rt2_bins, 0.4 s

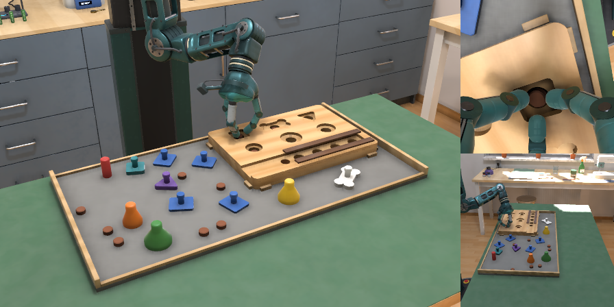R 337 136 56, 0 0 -100, -74 67 0, 21, tips 0 -18 151, 17 10 152, -17 10 152. Base. Camera 1495 -284 699, -82 28 -50, 33 94 -2

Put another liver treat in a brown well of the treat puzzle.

0 133 119 134 128 128 132 209 128 127 129 129 129 129 127 129 129 128 128 128
